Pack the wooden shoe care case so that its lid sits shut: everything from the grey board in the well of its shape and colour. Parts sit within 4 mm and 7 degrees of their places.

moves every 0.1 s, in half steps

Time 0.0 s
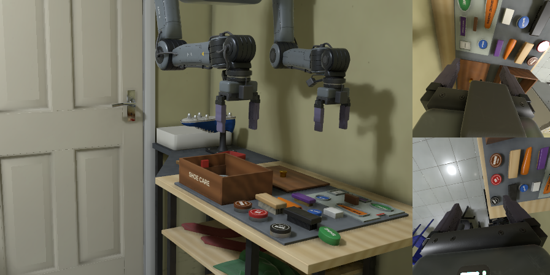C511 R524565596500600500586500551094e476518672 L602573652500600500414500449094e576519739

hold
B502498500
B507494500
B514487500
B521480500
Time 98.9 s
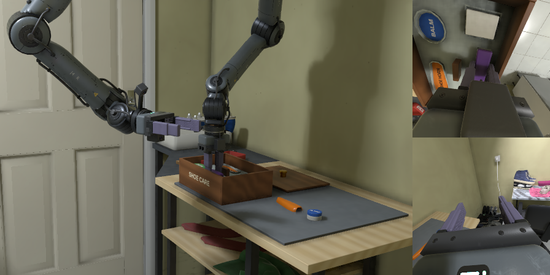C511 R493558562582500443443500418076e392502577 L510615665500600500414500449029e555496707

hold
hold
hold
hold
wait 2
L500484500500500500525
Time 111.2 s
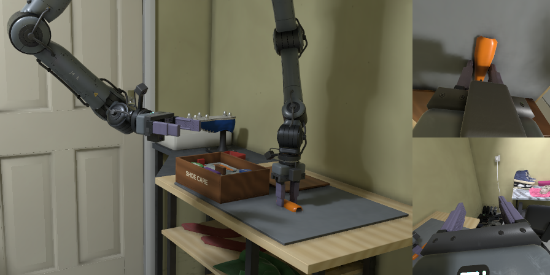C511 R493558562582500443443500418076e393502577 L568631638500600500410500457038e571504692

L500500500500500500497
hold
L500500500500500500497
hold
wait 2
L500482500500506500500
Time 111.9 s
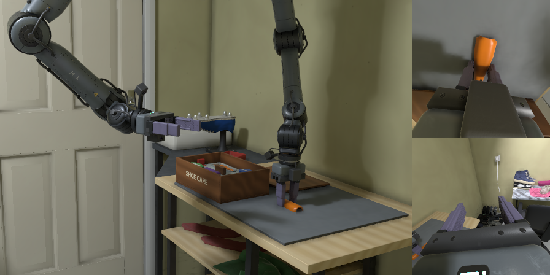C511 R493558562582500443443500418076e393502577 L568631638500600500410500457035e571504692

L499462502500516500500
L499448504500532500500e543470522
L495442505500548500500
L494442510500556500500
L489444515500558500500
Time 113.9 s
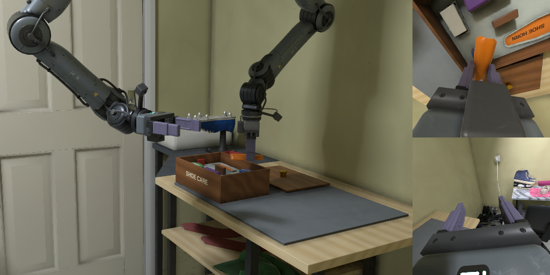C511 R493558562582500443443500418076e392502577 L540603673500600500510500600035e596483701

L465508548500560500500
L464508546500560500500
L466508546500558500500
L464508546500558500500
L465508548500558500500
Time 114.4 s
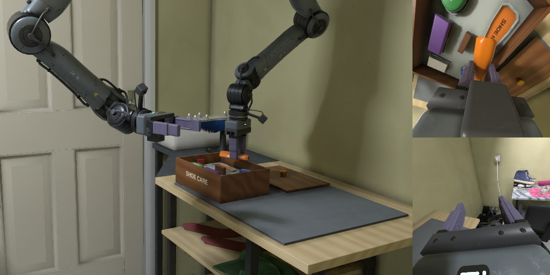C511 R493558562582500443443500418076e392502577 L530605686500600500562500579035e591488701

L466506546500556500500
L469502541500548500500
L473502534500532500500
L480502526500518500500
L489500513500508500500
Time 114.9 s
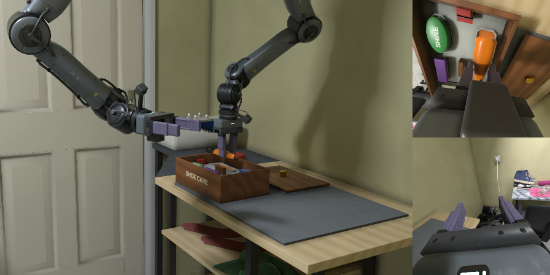C511 R493558562582500443443500418076e392502577 L523606695500600500584500554035e586492701

hold
hold
L500504502500502500500
L499512504500506500500
L499526502
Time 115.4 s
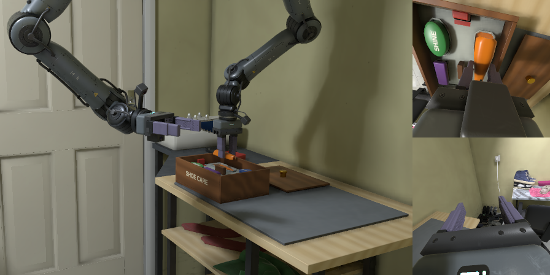C511 R493558562582500443443500418076e392502577 L522608696500600500586500552035e585492700

L500538500500502500500
L502540500
L500532500
L500522500
L500512498500500500505
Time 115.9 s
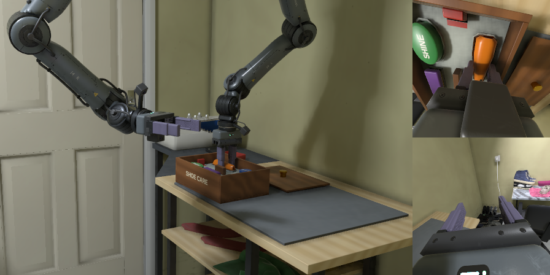C511 R493558562582500443443500418076e392502577 L522617696500600500586500552035e581496699

L500504500
hold
hold
hold
hold
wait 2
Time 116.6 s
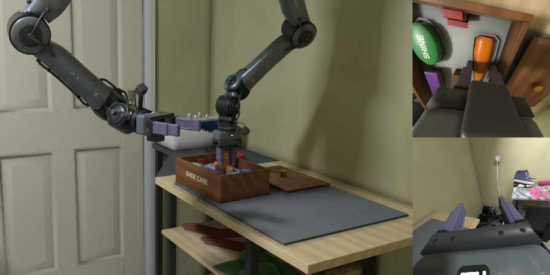C511 R493558562582500443443500418076e392502577 L522617696500600500586500551040e581496698

L500486500
L502468500
L507446502
L520434505500500500506
L551454512
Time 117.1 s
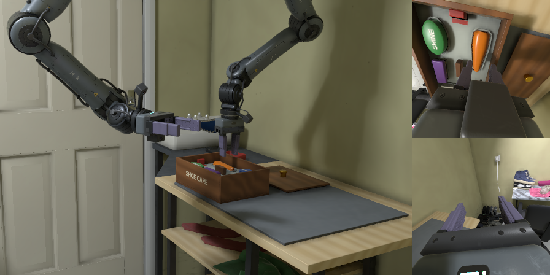C511 R493558562582500443443500418076e392502577 L526604697500600500586500552040e587491701

L581486519
L596510519
L594520521
L592524522
L592526522
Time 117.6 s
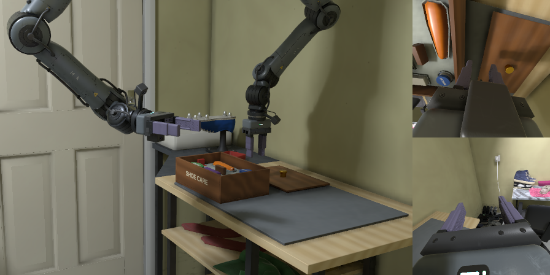C511 R493558562582500443443500418076e392502577 L551608703500600500586500551046e600481700

L592528522
L590530520
L583528518
L570524517
L546520511
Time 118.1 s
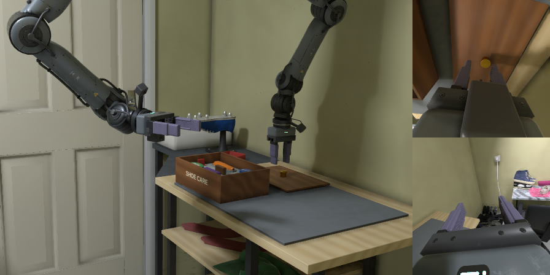C511 R493558562582500443443500418076e392502577 L573616709500600500586500551046e605478698

L524518504
hold
L502502501
L500500500
L500500500
L498502500
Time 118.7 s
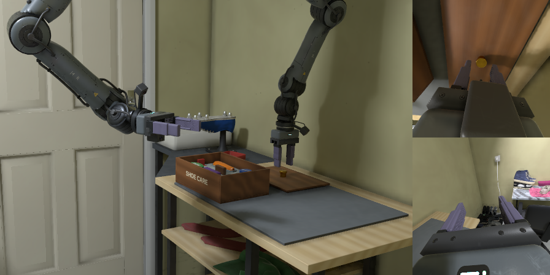C511 R493558562582500443443500418076e392502577 L575617709500600500586500551046e604479697

L502514501
L504526501500502500500e489524488
L503536497
L501538498
L498528500
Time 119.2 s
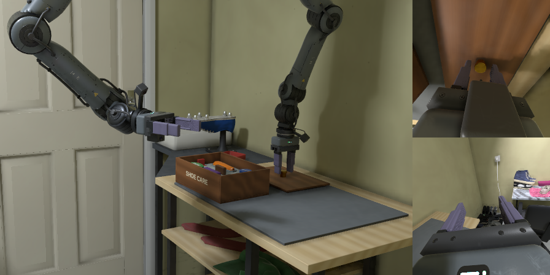C511 R493558562582500443443500418076e393502577 L576625709500600500586500551046e600485695

L500516500
hold
L500502500
L500500500500500500468
hold
L500500500
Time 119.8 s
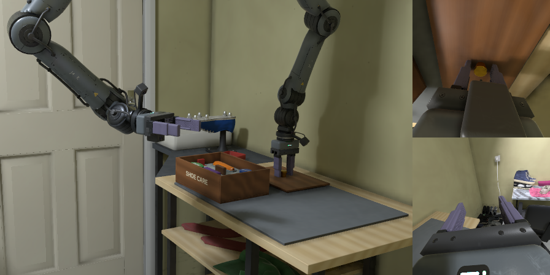C511 R493558562582500443443500418076e393502577 L576627709500600500586500551046e599487694

hold
hold
hold
hold
hold
L500484500
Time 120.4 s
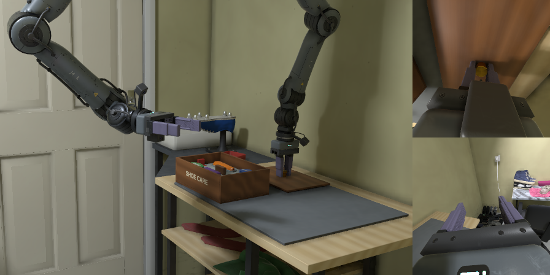C511 R493558562582500443443500418076e393502577 L576627709500600500586500551027e599487694

L500462498
L496434499
L486410495
L470404489500498500500
L455410478
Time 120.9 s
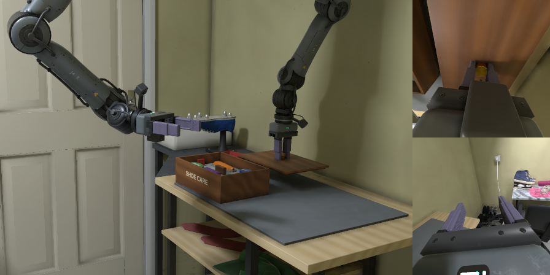C511 R493558562582500443443500418076e393502577 L572608708500600500586499551027e608473697

L434428469
L419448465498498500500
L409468459
L406482456500498502500
L404492454500498502500
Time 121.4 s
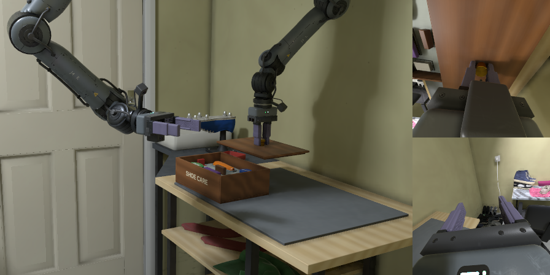C511 R493558562582500443443500418076e393502577 L550596697500600500585500552027e606473699

L404498454500498500500
L402502457500498500500
L404506456
L413510460498498500500
L425512465e446554489
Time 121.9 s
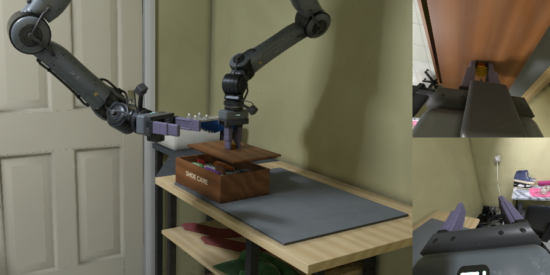C511 R493558562582500443443500418076e393502577 L525597684500600500584500554027e590489700

L448514476e462538487
L473514484
L491506496
L498500500
hold
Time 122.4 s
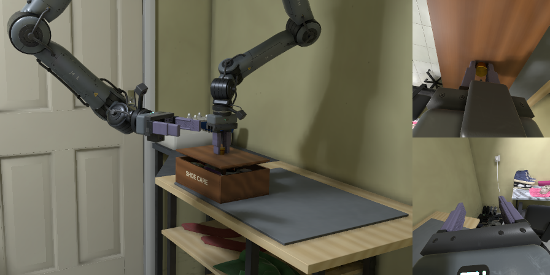C511 R493558562582500443443500418076e393502577 L517600681500600499584500554027e584495698

hold
L502502500
L502508500
L501514498
L500516500502502500500
L500514500
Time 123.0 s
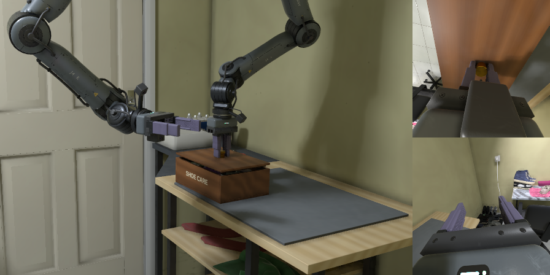C511 R493558562582500443443500418076e393502577 L517604680500600500584500554027e583496697

L500510500500500500500
L500508500
L500506500
hold
hold
L500500502500500500513
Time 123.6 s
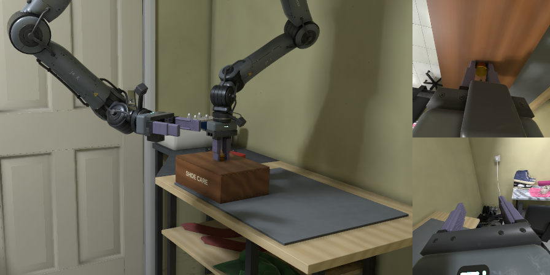C511 R493558562582500443443500418076e393502577 L517606680500600500584500553027e583497696

hold
hold
hold
hold
hold
L502498500500500500530
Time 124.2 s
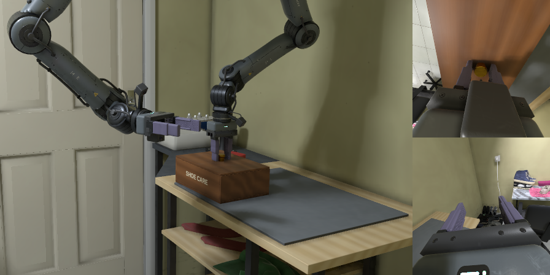C511 R493558562582500443443500418076e393502577 L517606680500600500584500553040e583497696

L500486500
L500470498
L500446500
L500422500
L500408502
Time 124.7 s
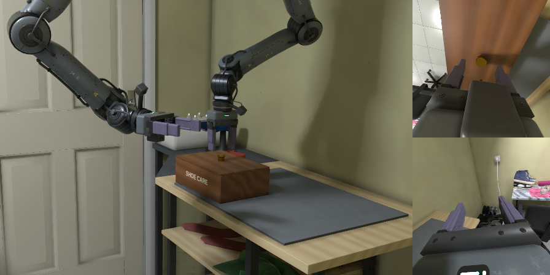C511 R493558562582500443443500418076e393502577 L517594680500600500584500554070e586493698

L500406500
L500414500
L500428500e490482525
L500448500e486484526
L500468500e489488521
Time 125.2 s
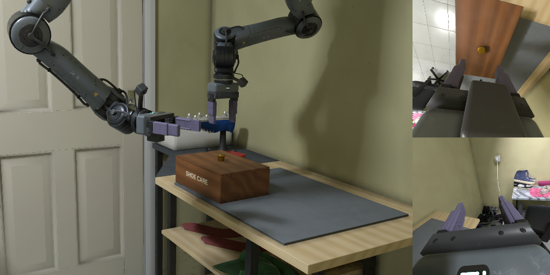C511 R493558562582500443443500418076e393502577 L517573681500600500584500554070e586488704

L500486498e493494512
hold
L500500500
hold
hold
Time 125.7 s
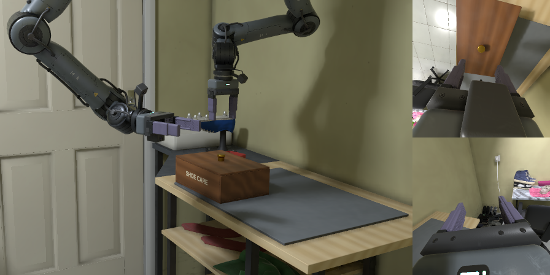C511 R493558562582500443443500418076e392502577 L517571680500600500584500553070e585487706

hold
hold
hold
hold
hold
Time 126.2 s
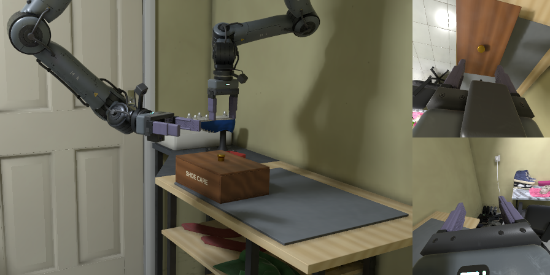C511 R493558562582500443443500418076e392502577 L517571680500600500585500553070e585487706

done
